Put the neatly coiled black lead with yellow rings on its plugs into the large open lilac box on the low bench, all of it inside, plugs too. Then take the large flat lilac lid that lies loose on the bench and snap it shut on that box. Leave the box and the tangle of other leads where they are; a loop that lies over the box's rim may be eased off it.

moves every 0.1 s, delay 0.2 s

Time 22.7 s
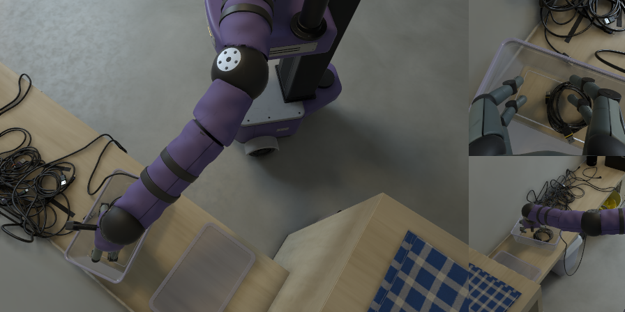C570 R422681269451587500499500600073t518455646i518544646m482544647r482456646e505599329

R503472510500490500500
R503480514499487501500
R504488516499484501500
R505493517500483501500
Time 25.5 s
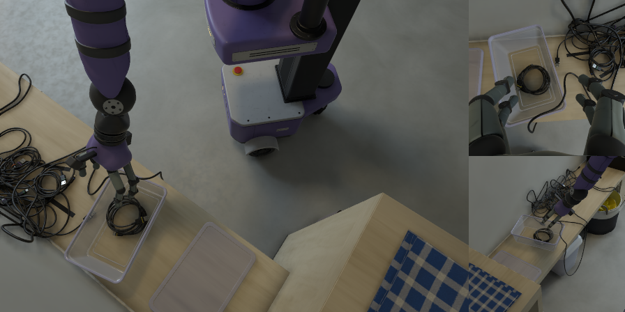C570 R427661296468585458420500560126t518422643i518576643m482574644r482424644e464536362

Rt500493493m500508494
R501500500t500496495
Rt500499498
Rt500501501i500498501m500498501r500502501
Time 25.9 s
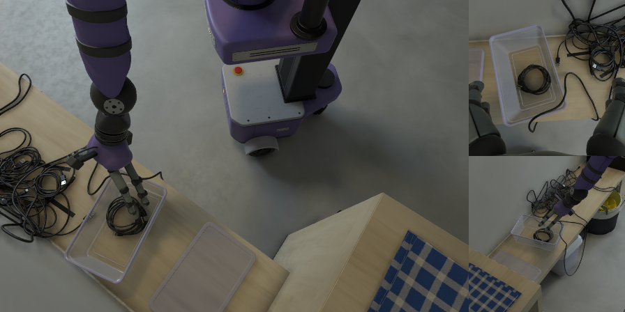C570 R428661296468585457420500560126t518400628i518602629m482602629r482398629e464536362

R504501504499499501500t500507506i500492505m500492505r500508505
R510503508498497501500t500512510i500487508m500487508r500513508
R515505512497495501500t500511509i500487508m500487508r500512507
R518506515497494502500t500512509i500488508m500489508r500511507
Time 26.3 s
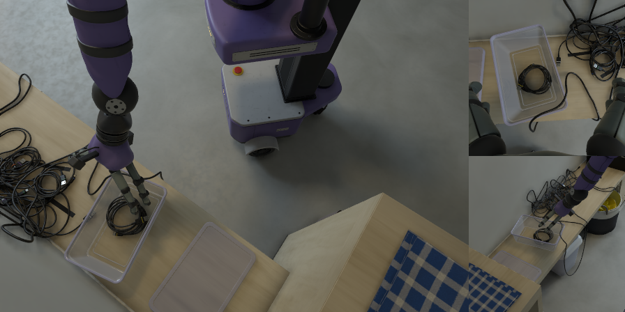C570 R429661297468584456419500559126t518404631i518597632m482597632r482403632e461536364

R519505515496494502500t500512508i500489508m500489508r500510507
R521505515496494502500t500512508i500488508m500488508r500512508
R523506515496493502500t500510505i500487506m500485506r500512507
R522506515496493502500t500509503i500486504m500485504r500513505
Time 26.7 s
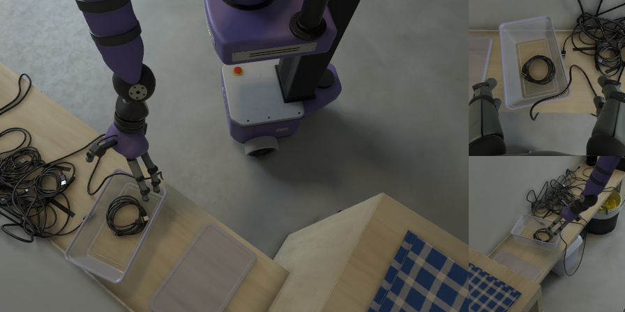C570 R437664303470581449414500551126t518419643i518583642m482583642r482416641e452538371

R519506516496494502500t500508501i500488502m500488502r500513502
R518506516496494502500i500489500m500490500r500511500
R515505513497495502500t500503500i500489500m500489500r500511500
R512504510498496501500t500505500i500489500m500489500r500511500
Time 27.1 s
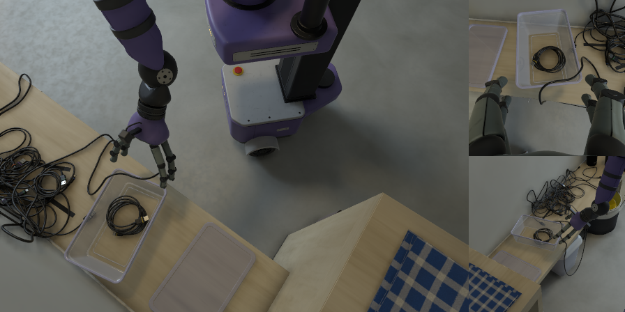C570 R447667309473577442409500542119t518431647i518566647m482566647r482433647e446543374

R508503506499497501500t500509500i500489500m500489500r500512500
R503501502t500510500i500489500m500489500r500511500
R502500500500500500500t500509500i500489500m500489500r500511500
Rt500509500i500489500m500489500r500512500
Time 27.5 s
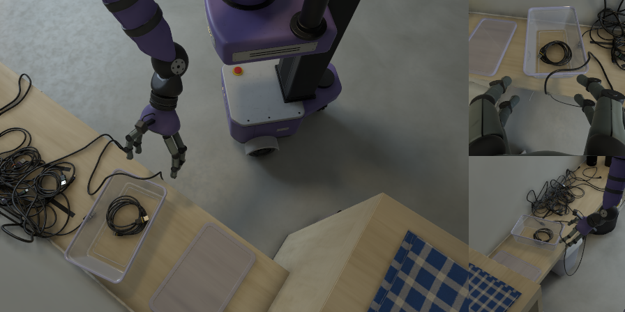C570 R451668313475574438407500537098t518439647i518553647m482552647r482447647e444545374

R501500500t500509500i500488500m500488500r500512500
R501500499t500509500i500488500m500488500r500512500
Rt500509500i500488500m500488500r500512500
Rt500509500i500488500m500488500r500512500
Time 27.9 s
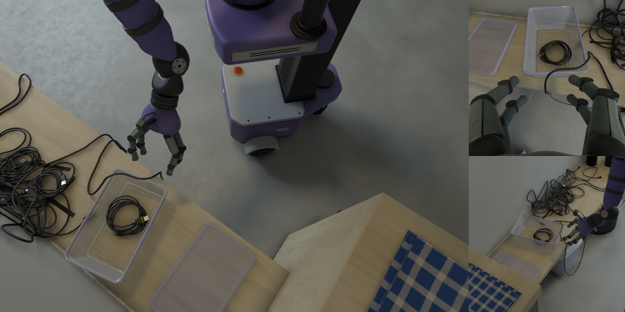C570 R452668313475574438407500537072t518451647i518539647m482539647r482460647e444545374

Rt500509500i500495500m500495500r500510500
Rt500511500i500494500m500494500r500505500
Rt500512500r500504500
Ri500499500m500499500r500501500
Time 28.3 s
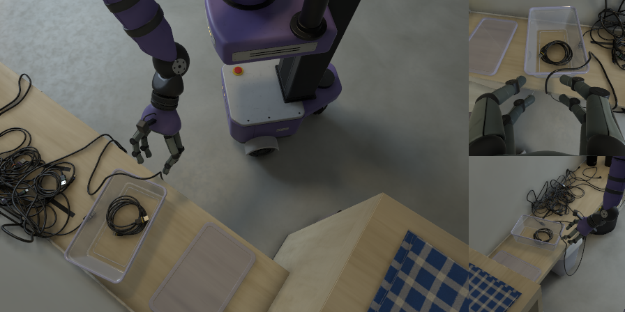C570 R452668313475574438407500537050t518462647i518528647m482528647r482473647e444545374

Rt500507498i500488497m500488497r500512497
R500501501t500504500i500499500m500500499r500499500
R501507503t500502500i500501500m500502500r500498500
R503513504i500505501
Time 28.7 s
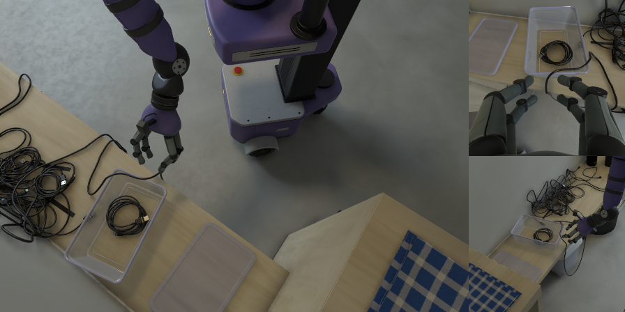C570 R452668313475574438407500537035t518473647i518524646m482523646r482477646e444545374

R505516503
R504519503
R501518502500500500500
R499516500
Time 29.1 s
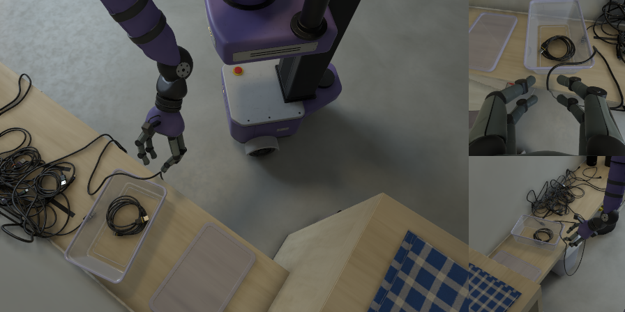C570 R454673314475574438407500537033t518475647i518524647m482525646r482476646e442550372

R498514497
R498513496
R498511495
R499509495t500503500i500497500m500498500r500502500
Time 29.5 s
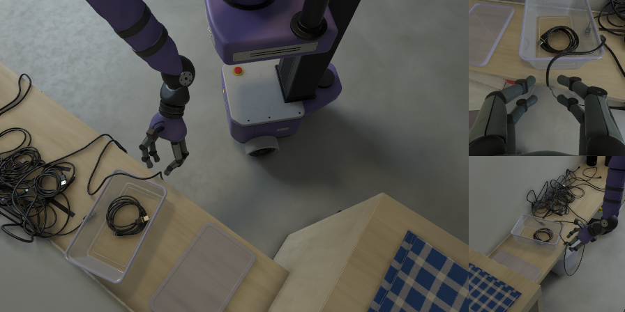C570 R453681314475574438407500537034t518475647i518525647m482525646r482475646e439560369

R500506497t500506500i500495500m500495500r500504500
R500503497r500504500
Rt500506500i500495500m500495500r500504500
R501500498t500506500i500495500m500495500r500504500
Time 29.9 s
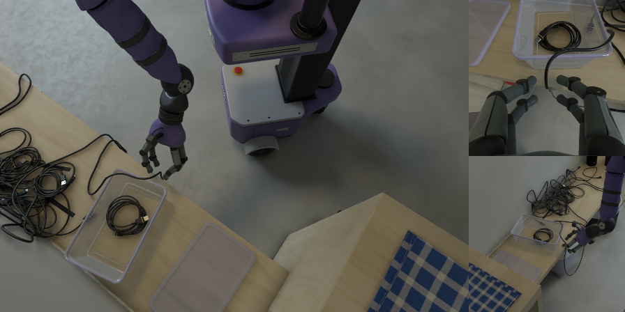C570 R452685312475574438407500537029t518478647i518522647m482523646r482477646e438563369

R501500499t500506500i500495500r500504500
Rt500506500i500495500m500495500r500504500
Rt500506500i500495500m500495500r500504500
Rt500506500i500495500m500495500r500504500
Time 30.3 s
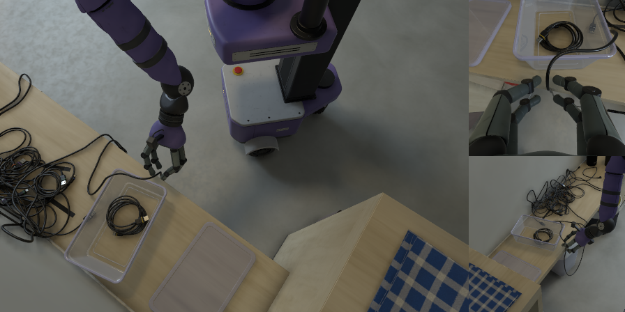C570 R452685311475574438407500537015t518485647i518517647m482518646r482482646e438563368

R501499500t500506500i500495500m500495500r500504500
Rt500505500i500495500m500495500r500504500
R499500501t500506500i500495500m500495500r500504500
R498500501t500507499i500494499m500495500r500504500
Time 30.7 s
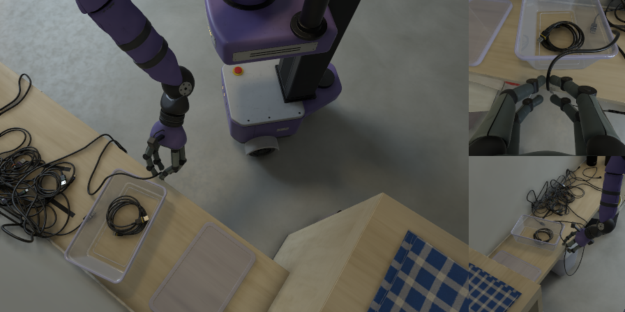C570 R453685311475574438407500536002t518493647i518511647m482511647r482487646e439563368

Ri500492499m500495500r500505500
Rt500503498i500496498m500495500r500505500
Rm500495500r500505500
R500499500i500497498m500494500r500506500
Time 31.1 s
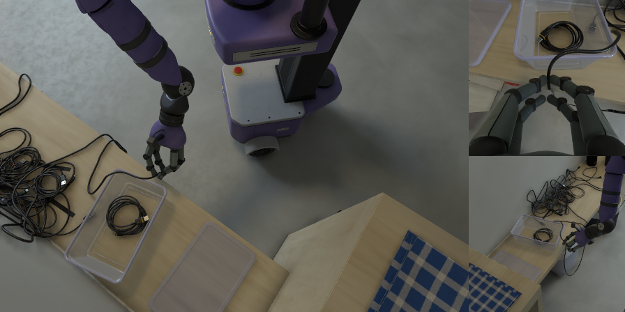C570 R452685311475574438407500537000t518495649i518511649m482506647r482491647e438563368

Rr500507499
Ri500497499r500508499
R501500500t500507497i500491496m500490495r500509495
Rt500512495i500484493m500483491r500515492
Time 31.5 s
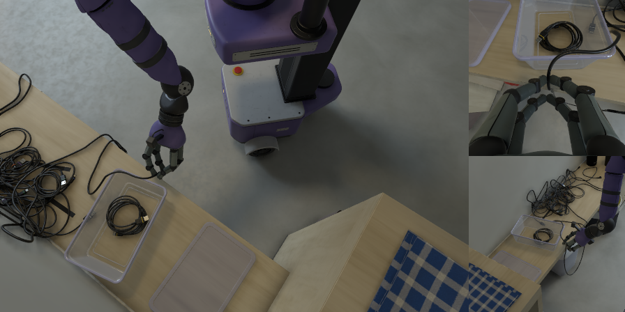C570 R452685312475574438407500537001t518494648i518511648m482505649r482493648e438563368

R499499501t500515493i500480491m500478488r500520489
R495495505502502499500
R489490510504505498500m500480489
R485487513505507497500
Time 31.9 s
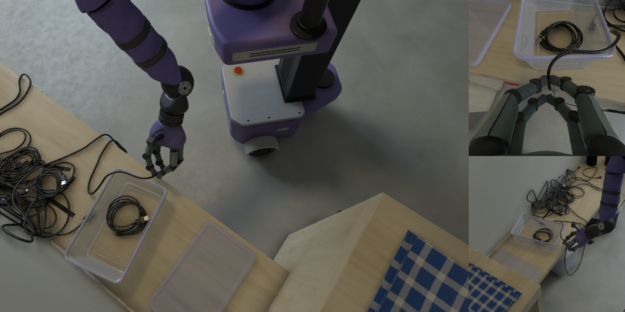C570 R452685312475574438407500537000t518497647i518511647m482504648r482493648e438563368

R482486515506508497500
R480487516507508497500
R477490515506509496500
R474494513505511496500
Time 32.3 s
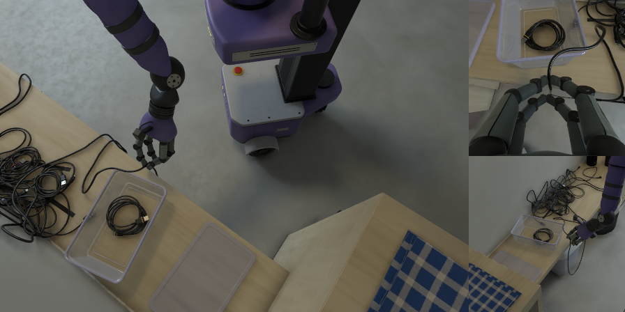C570 R444680318472581448412500547000t518497647i518511647m482504648r482493648e441550374

R473498513506512497500
R472502513506511496500
R472504512506509496500
R474508510506504496500
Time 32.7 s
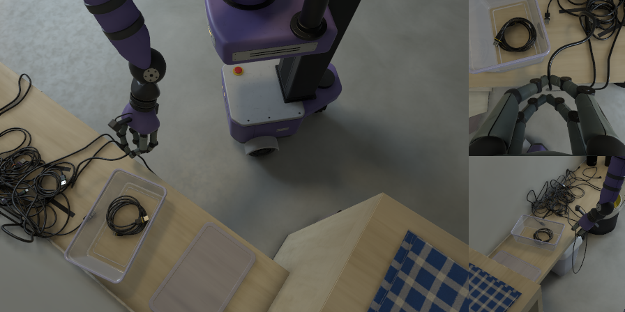C570 R434678324469586458420500560000t518497647i518511647m482504648r482493648e442546376

R477511507507499495500
R478514506508496494500
R481514502508492494500
R484512497507489495500
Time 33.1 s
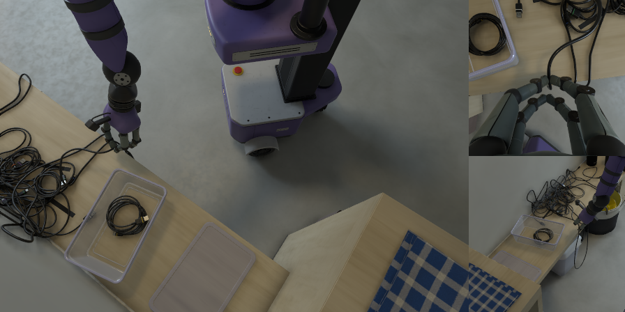C570 R421682329475592470423500564000t518497647i518511647m482504648r482493648e443547373

R484509494506488496500
R486507490506487497500
R487505488506486497500
R488504488505486498500
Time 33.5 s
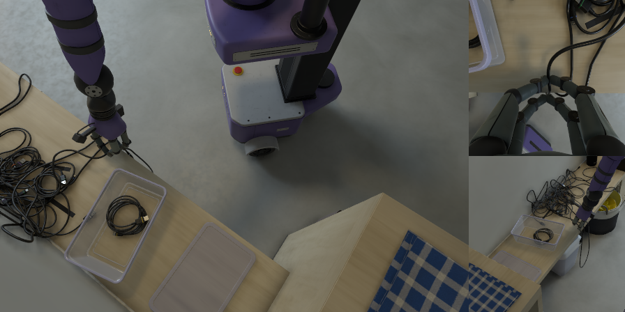C570 R415687327485596476415500552000t518497647i518511647m482504648r482493648e445551368

R490504489504488498500
R494504491503491498500
R497503494502495499500
hold
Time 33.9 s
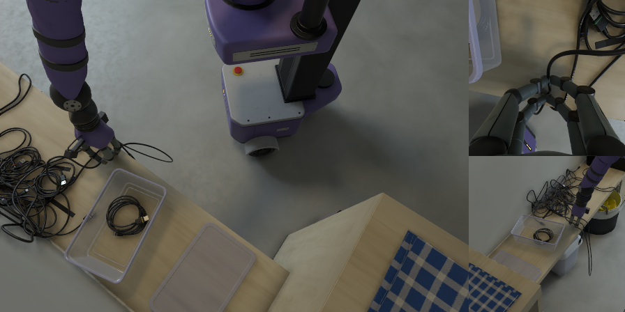C570 R410689323493598482406500533000t518497647i518511647m482504648r482493648e447556362

hold
R500501500
hold
hold
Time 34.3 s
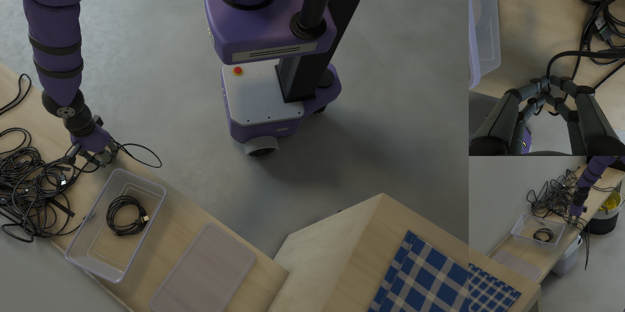C570 R409690321495599484404500529000t518497647i518511647m482503647r482493648e447558361

R501501500
R501501499500499500500
hold
R501501500
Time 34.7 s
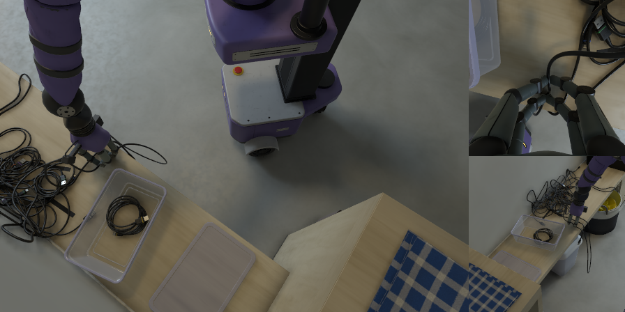C570 R409690321495599484404500529000t518497647i518511647m482503647r482493648e447558361

hold
hold
hold
hold
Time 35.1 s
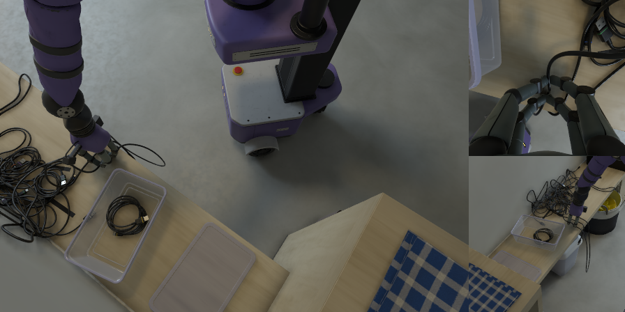C570 R410690321495599484404500528000t518497647i518511647m482503647r482493648e447558360

hold
R500501501
R500501502
R500501502
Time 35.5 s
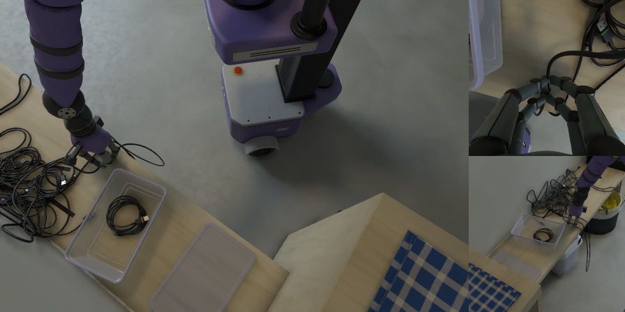C570 R410690320495599484404500528000t518497647i518511647m482503647r482493648e447558360

hold
R500501501
hold
hold
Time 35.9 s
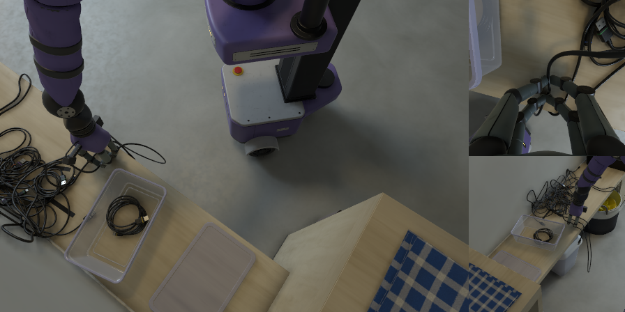C570 R410690321495599484404500528000t518497647i518511647m482503647r482493648e447558361

hold
hold
hold
hold
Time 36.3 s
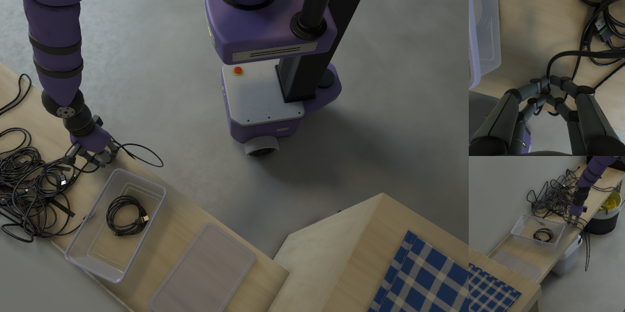C570 R409690321495599484404500528000t518497647i518511647m482503647r482493648e447558361

hold
hold
hold
hold
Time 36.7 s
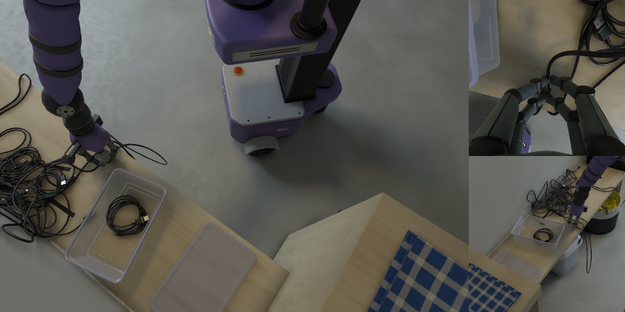C570 R409690321495599484404500529000t518497647i518511647m482503647r482493648e447558361

hold
hold
hold
hold
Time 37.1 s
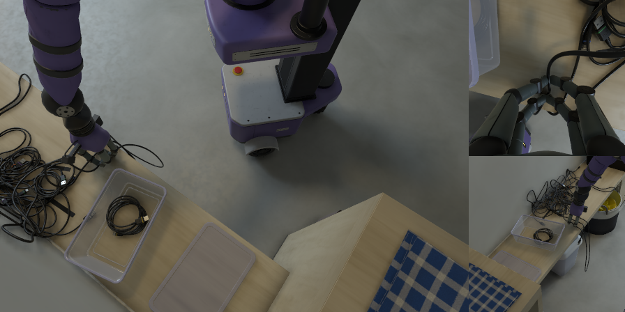C570 R409690321495599484404500529000t518497647i518511647m482503647r482493648e447558361

hold
hold
R503501499
R502501499
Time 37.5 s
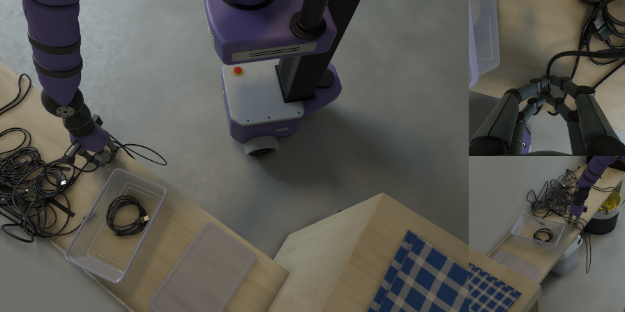C570 R409690321495599484404500528000t518497647i518511647m482503647r482493648e447558361

R500501500
hold
Rt500509495i500483492m500484492r500517491
R500501501t500498498i500494496m500498496r500504496
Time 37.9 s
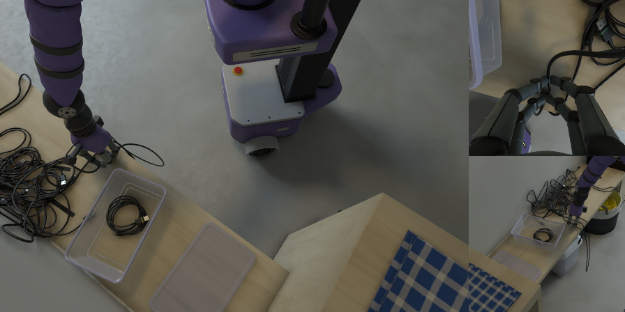C570 R410690321495599484404500528000t518497647i518511647m482503647r482493648e447558360

Rt500487500i500505499m500512499r500492499
Rt500485500i500509500m500516500r500489499
Rt500487500i500510501m500516501
Rt500494500i500506501m500509501r500492501
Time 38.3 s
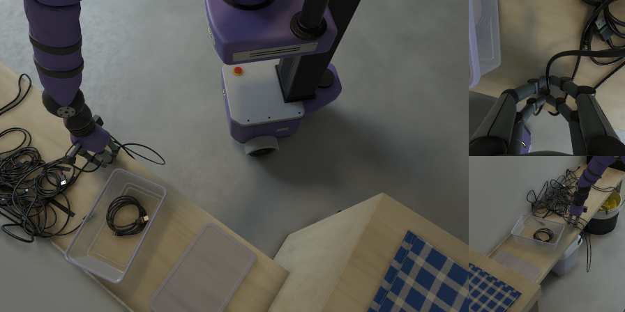C570 R409690321495599484404500528003t518492646i518510646m482505646r482492646e447558361

Rt500499500i500502500m500503500r500495500
R502499499r500498500
R500494499m500499500
R499486499r500501500
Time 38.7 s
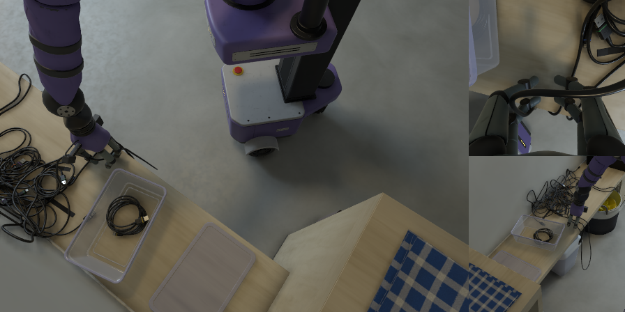C570 R409690322495599484404500529023t518480646i518519647m482520647r482480647e447558361

R497475500
R496465501t500499500i500501500m500501500r500500501
R497460498498501501500t500494500i500506500m500507500r500494500
R501460493495502502500t500488500i500512500m500512500r500488500
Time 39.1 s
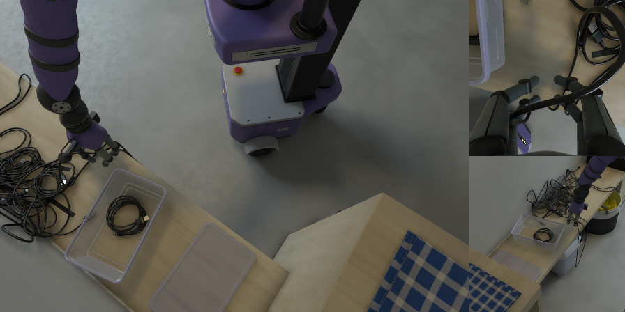C570 R409682321495598483404500528022t518481646i518519647m482519647r482481647e449551363

R507465485491502503500t500484500i500516500m500516500r500484500
R515472477487503505500t500483500i500518500m500518500r500482500
R518479473485504505500t500483500i500519500m500518500r500482500
R515484475486504505500t500482500i500520500m500519500r500481500
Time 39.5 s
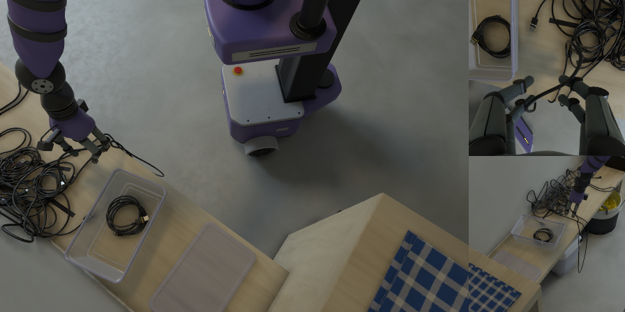C570 R411666316491596473405499531049t518467647i518532647m482532647r482468647e453539369

R511487480488503504500t500482500i500523499m500519500r500481500
R509490486491502503500t500485500i500526497m500519499r500481499
R504495492t500485500i500529495m500518499r500482499
R502498496498500501500t500482498i500528492m500518498r500482498
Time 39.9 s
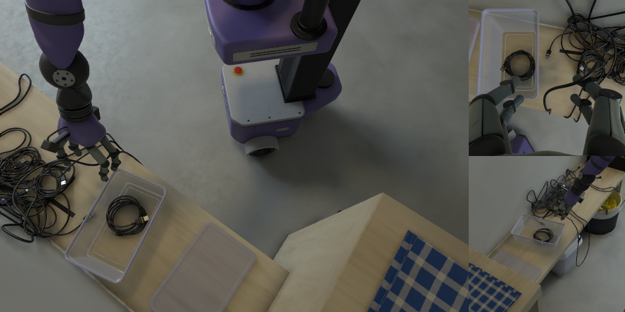C570 R417659306483589457407500536091t518447647i518553647m482552647r482448647e451536375

R501500499499500500500t500481495i500526488m500518495r500482495
R501500501t500483493i500523485m500517492r500483492
Rt500485491i500514489m500518489r500482489
R501500500t500484488i500505495m500518489r500482489
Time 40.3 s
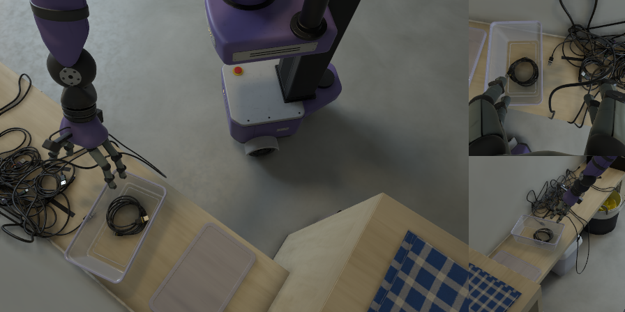C570 R418658304481587453407500537126t518422644i518592637m482578644r482422644e449536377

R500500499t500488490i500499500m500513492r500487492
Ri500498501
Ri500498501
R501499501
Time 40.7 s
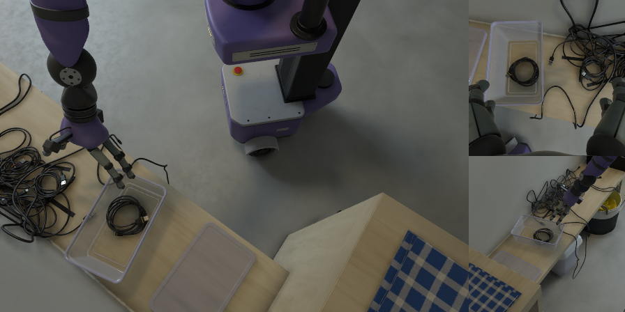C570 R418658304482587453407500537126t518405632i518600630m482596633r482404633e449536377

hold
hold
hold
hold
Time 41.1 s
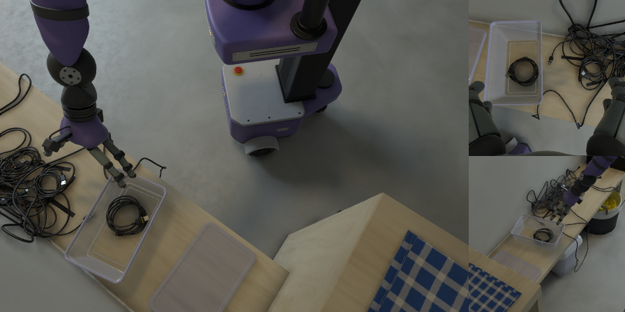C570 R418658304481587453407500537126t518403630i518597632m482598632r482402632e449536377

hold
hold
R501500499
hold
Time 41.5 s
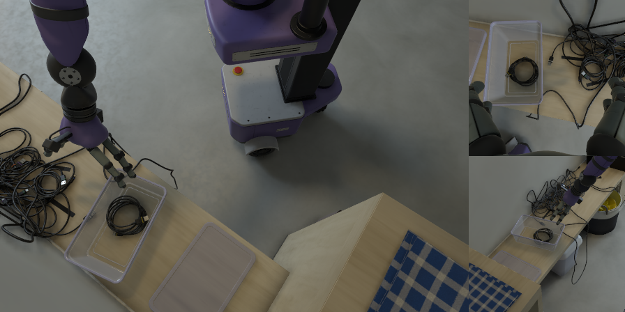C570 R418658304481587453407500537126t518403630i518597632m482598632r482402632e449536377

hold
R500499501
hold
hold
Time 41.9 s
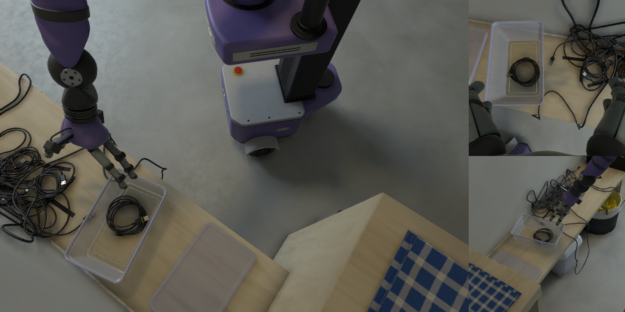C570 R418658303482587453407500536126t518403630i518597632m482598632r482402632e450536377

hold
hold
hold
hold
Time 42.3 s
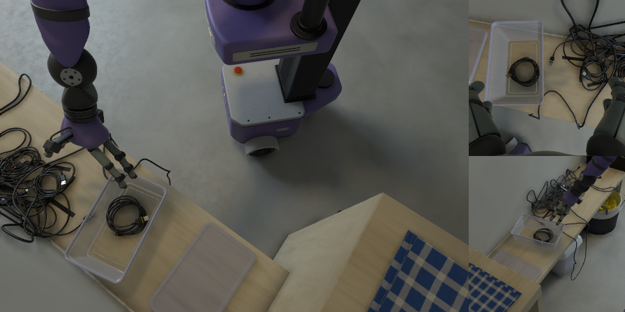C570 R418658304482587453407500537126t518403630i518597632m482598632r482402632e450536377

hold
hold
hold
hold
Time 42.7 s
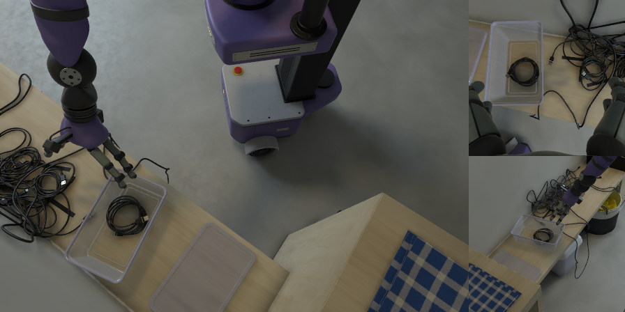C570 R418658304482587453407500537126t518403630i518597632m482598632r482402632e449536377

R500500500
hold
hold
R500499500
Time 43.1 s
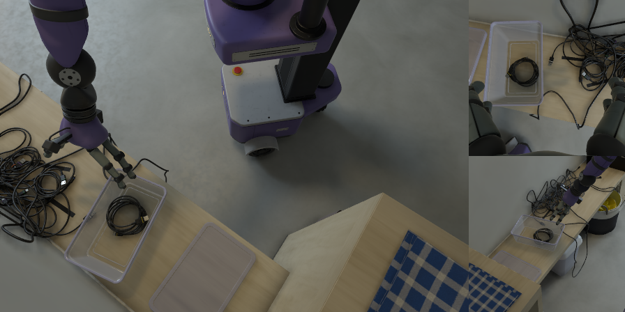C570 R418658304482587453407500537126t518403630i518597632m482598632r482402632e449536377

R500500499
hold
hold
R501499500
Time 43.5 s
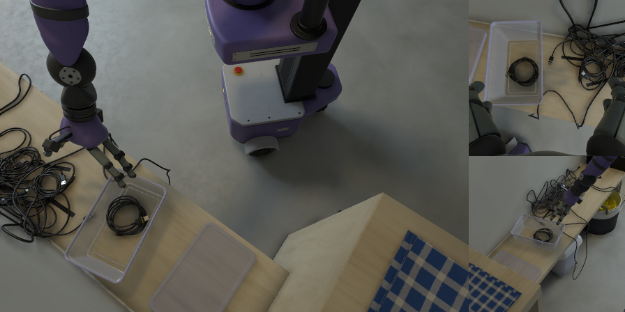C570 R418658304482587453407500537126t518403630i518597632m482598632r482402632e449536377

hold
hold
R508499495499501501500
R513499490
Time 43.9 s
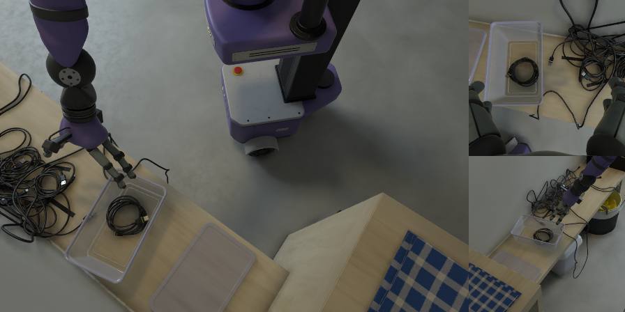C570 R418658304482587453407500537126t518403630i518597632m482598632r482402632e450536376

R522498484499502501500
R528496479498503501500
R534496474497503501500
R537496471497503502500
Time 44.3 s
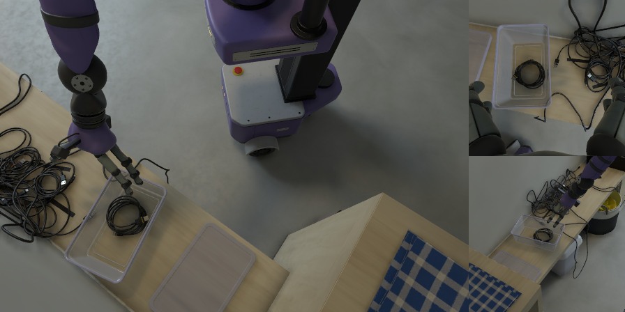C570 R426657298479585452408500539126t518403630i518597632m482598632r482402632e456535371

R539497470497504502500
R539499470497504502500e534502474
R538501470497503502500e534505474
R539502470497503502500e534507475
